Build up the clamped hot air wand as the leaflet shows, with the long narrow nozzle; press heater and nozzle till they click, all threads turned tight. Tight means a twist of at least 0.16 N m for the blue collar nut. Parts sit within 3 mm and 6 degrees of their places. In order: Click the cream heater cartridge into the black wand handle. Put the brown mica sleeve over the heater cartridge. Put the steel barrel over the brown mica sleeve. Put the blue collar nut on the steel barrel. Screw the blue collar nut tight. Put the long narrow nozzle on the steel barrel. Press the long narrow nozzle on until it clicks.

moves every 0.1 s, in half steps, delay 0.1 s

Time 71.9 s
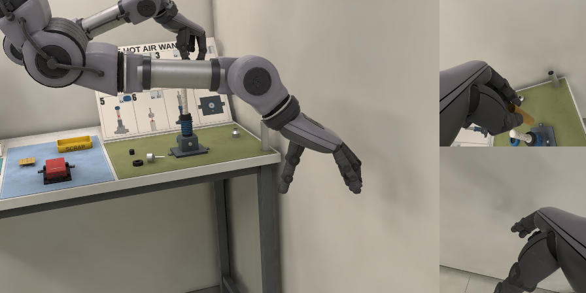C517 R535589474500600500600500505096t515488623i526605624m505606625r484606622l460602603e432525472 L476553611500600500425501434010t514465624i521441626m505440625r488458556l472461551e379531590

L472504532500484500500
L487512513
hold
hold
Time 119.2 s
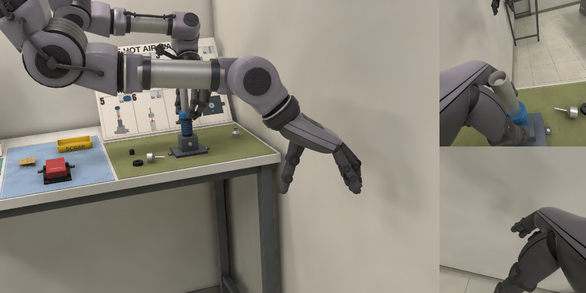C517 R535589474500600500600500505096t515488623i526605624m505606625r484606622l460602603e432525472 L469589618471594481440497580048t516485625i523422625m505422625r489460564l473462558e402517616

L500436502r500500501
L500412504r500500501
L498404502
L498408500
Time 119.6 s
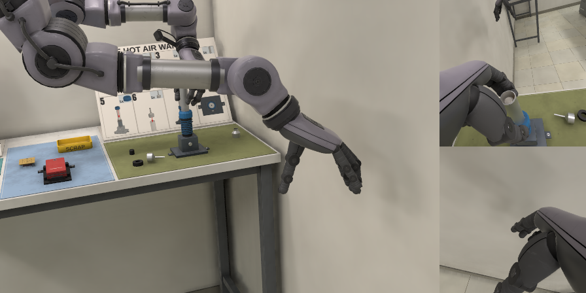C517 R535589474500600500600500505096t515488623i526605624m505606625r484606622l460602603e432525472 L469576618471594482440497580048t515485625i523422625m505422625r489460566l473462559e397512623

L500430498
L500468500
hold
L500500500
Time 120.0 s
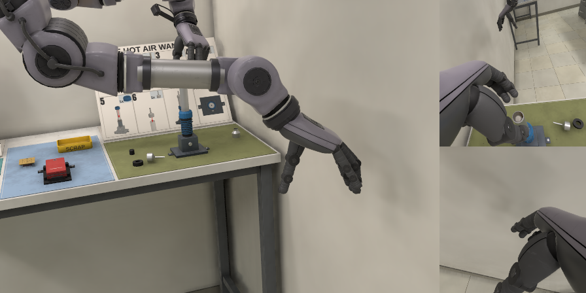C517 R535589474500600500600500505096t515488623i526605624m505606625r484606622l460602603e432525472 L469562618471594482440497580048t515485625i523422625m505422625r489460566l473462559e393503631

hold
Li500499501m500501500
Lt500505501i501493502m500509497
Lt500515501i502483502m500523482
